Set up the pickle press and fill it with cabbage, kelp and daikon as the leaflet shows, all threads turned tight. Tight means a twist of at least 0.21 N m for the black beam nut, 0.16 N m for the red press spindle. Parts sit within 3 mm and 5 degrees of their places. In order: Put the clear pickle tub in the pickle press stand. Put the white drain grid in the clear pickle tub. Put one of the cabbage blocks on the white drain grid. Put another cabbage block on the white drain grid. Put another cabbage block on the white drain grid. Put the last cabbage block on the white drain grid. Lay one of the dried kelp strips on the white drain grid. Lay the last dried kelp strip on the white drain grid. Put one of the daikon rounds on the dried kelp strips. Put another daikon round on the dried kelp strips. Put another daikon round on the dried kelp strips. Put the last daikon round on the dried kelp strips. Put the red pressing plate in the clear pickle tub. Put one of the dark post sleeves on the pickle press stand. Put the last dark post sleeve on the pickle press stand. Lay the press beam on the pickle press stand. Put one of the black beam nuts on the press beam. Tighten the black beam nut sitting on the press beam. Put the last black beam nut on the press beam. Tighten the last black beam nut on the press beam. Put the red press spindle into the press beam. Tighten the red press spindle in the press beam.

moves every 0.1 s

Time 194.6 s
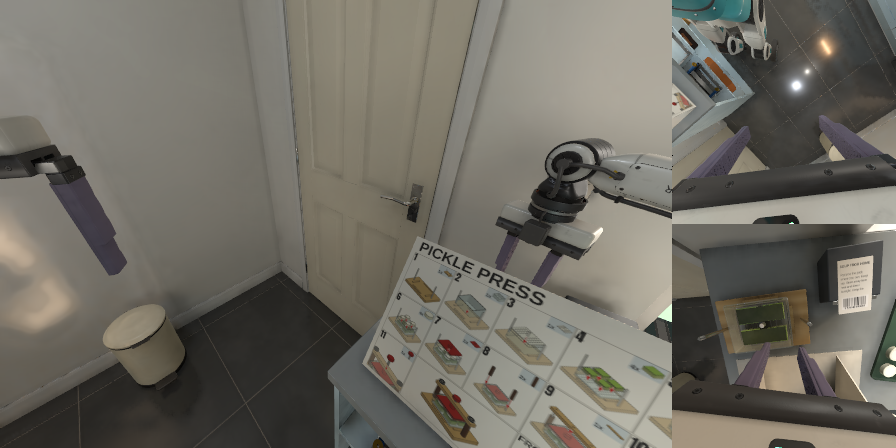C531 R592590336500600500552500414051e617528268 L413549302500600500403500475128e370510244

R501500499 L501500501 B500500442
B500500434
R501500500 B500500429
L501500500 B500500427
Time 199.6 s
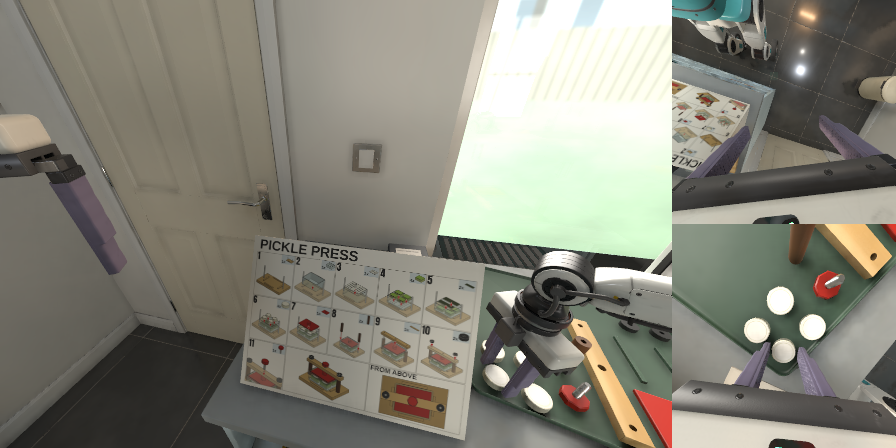C531 R580625310500600500512500401051e627539254 L413548302500600500403500475128e370510247

hold
hold
R500500500500500500497
hold
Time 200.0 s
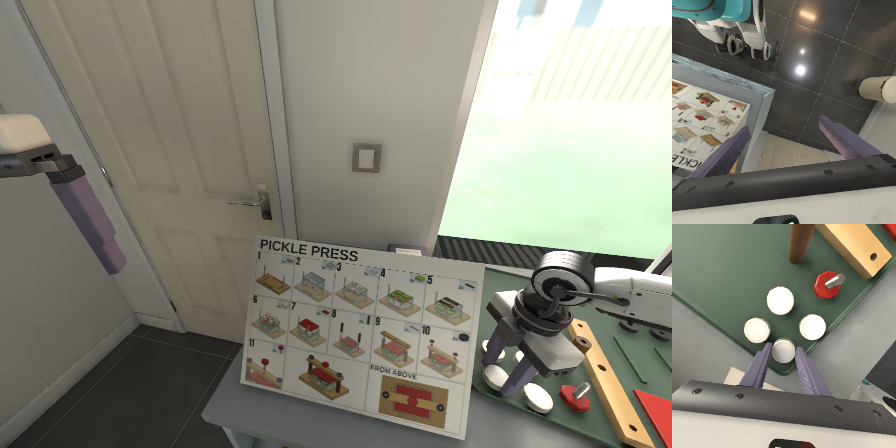C531 R580625310500600500512500401044e627539254 L413548302500600500403500475128e370510247

R500500500500500500497
hold
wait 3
R500492501
R501483501500499500500
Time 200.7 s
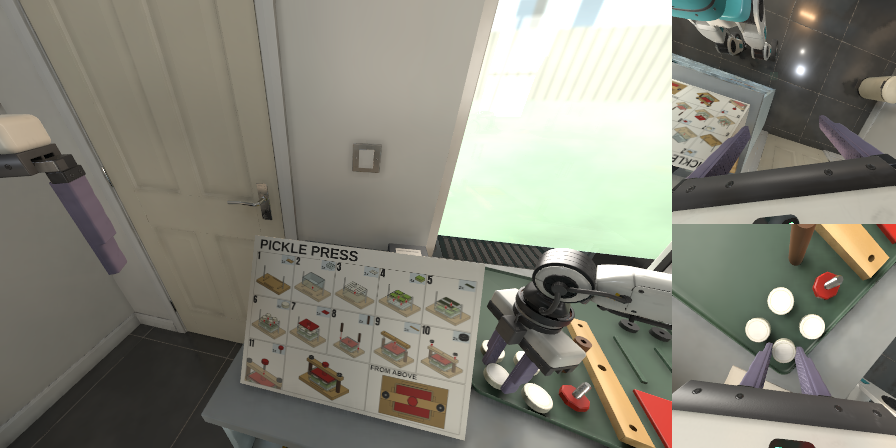C531 R581622310500600500512500401042e627539253 L413548302500600500403500475128e370510247

R505471504500495500500
R509462507500491500500
R514457511500489500500e501485496
R518456513500489500500
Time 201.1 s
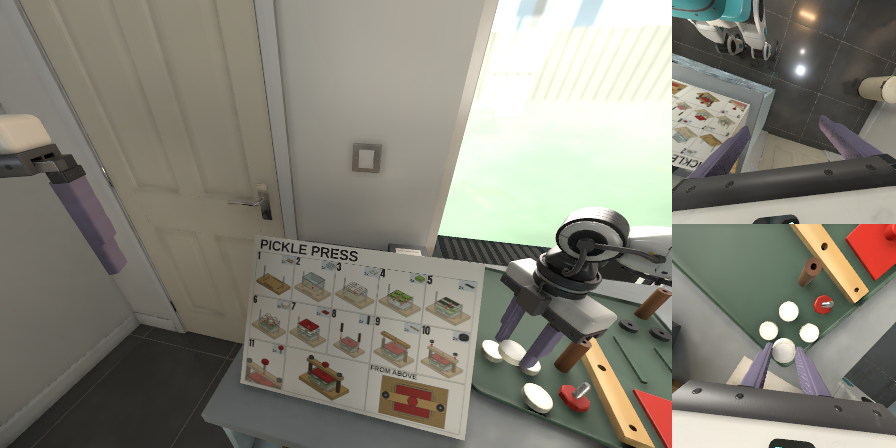C531 R585606314500600500525500403042e628534251 L413548302500600500403500475128e370510247

R519458514500489500500
R518462513499490500500
R514471510499492499500
R509481507500495499500
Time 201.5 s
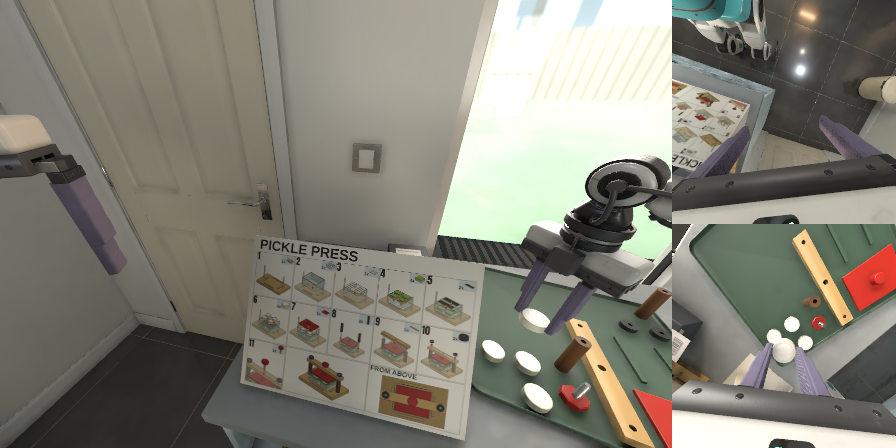C531 R592591318500600499538500408042e627530252 L413548302500600500403500475128e370510247

R505491504
R501498501500499500500
hold
hold
R500500500
